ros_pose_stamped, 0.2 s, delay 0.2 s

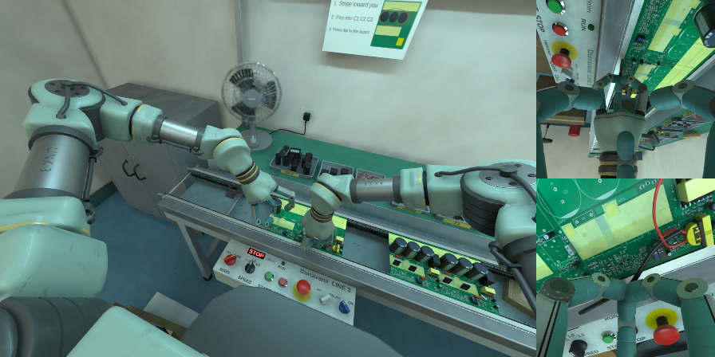R 472 58 94, 0 0 -100, -81 -59 0, 0, tips 0 -6 134, 4 4 132, -7 5 134. L 454 174 216, 13 -50 -86, 73 63 -26, 49, tips 0 33 134, 28 -16 134, -28 -16 134. Base. Head 22 42. Camera 104 77 684, 68 26 -68, 38 -93 3
right_pose: {position: {x: 0.4725, y: 0.0580, z: 0.0941}, orientation: {x: 0.891, y: -0.454, z: -0.001, w: 0.002}}
right_gripper: {position: 0.0000}
right_thumb: {thumb_x: 0.0000, thumb_y: -0.0060, thumb_z: 0.1337}
right_index: {index_x: 0.0044, index_y: 0.0040, index_z: 0.1321}
right_middle: {middle_x: -0.0071, middle_y: 0.0052, middle_z: 0.1338}
left_pose: {position: {x: 0.4543, y: 0.1743, z: 0.2155}, orientation: {x: 0.372, y: 0.889, z: -0.215, w: 0.160}}
left_gripper: {position: 0.0491}
left_thumb: {thumb_x: 0.0000, thumb_y: 0.0329, thumb_z: 0.1336}
left_index: {index_x: 0.0279, index_y: -0.0161, index_z: 0.1337}
left_middle: {middle_x: -0.0282, middle_y: -0.0162, middle_z: 0.1340}
base: {forward: 0.0000, left: 0.0000, turn_left: 0.000}
head: {pan: 0.385, tilt: 0.734}

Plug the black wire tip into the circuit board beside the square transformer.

right_pose: {position: {x: 0.4632, y: 0.0493, z: 0.0968}, orientation: {x: 0.925, y: -0.380, z: 0.001, w: 0.002}}
right_gripper: {position: 0.0135}
right_thumb: {thumb_x: 0.0000, thumb_y: 0.0113, thumb_z: 0.1186}
right_index: {index_x: -0.0124, index_y: -0.0072, index_z: 0.1128}
right_middle: {middle_x: 0.0159, middle_y: -0.0089, middle_z: 0.1106}
left_pose: {position: {x: 0.4546, y: 0.1743, z: 0.2155}, orientation: {x: 0.372, y: 0.889, z: -0.215, w: 0.161}}
left_gripper: {position: 0.0494}
left_thumb: {thumb_x: 0.0000, thumb_y: 0.0327, thumb_z: 0.1343}
left_index: {index_x: 0.0282, index_y: -0.0163, index_z: 0.1338}
left_middle: {middle_x: -0.0281, middle_y: -0.0163, middle_z: 0.1338}
base: {forward: 0.0000, left: -0.0001, turn_left: 0.000}
head: {pan: 0.384, tilt: 0.734}
